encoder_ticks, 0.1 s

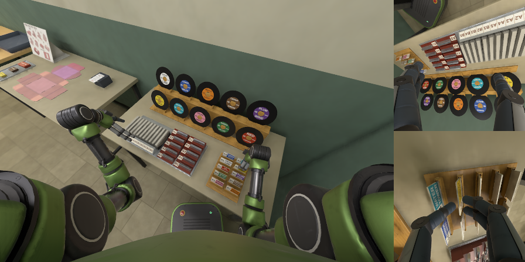R joints 16 -14 120 -2 -80 -164, 375 -288 78, -17 20 -96, -84 48 25, 12, tips 0 -15 146, 12 14 146, -12 14 146. L joints 31 16 126 18 -104 -155, 502 361 315, 16 -42 -89, 82 56 -12, 126, tips 0 75 145, 12 -74 147, -12 -74 147. Torso joints 726. Base. Camera 104 -1 878, 56 -1 -83, -2 -100 0
2232,1886,3416,2026,1136,182,12,0,-15,146,12,14,146,-12,14,146,2398,2230,3483,2251,863,286,126,0,75,145,12,-74,147,-12,-74,147,726,0,0,2048

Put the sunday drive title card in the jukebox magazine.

2235,1879,3406,2028,1153,178,12,0,-16,146,12,14,146,-12,14,146,2398,2230,3483,2251,863,286,126,0,75,145,12,-74,147,-12,-74,147,726,0,0,2048
